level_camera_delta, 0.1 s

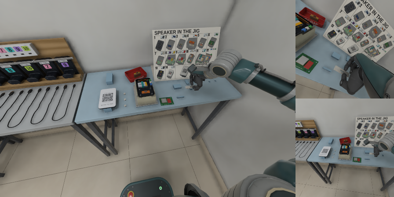R 238 410 422, 0 100 -5, -8 5 100, 3, tips 17 33 107, 18 58 108, 7 44 63, -10 41 57, -22 41 52. Base. Camera 499, 0 77 64, 100 0 0

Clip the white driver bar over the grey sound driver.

R440497499500498500497t500505497i501493497m500501499r499501499l500501499 B500500500
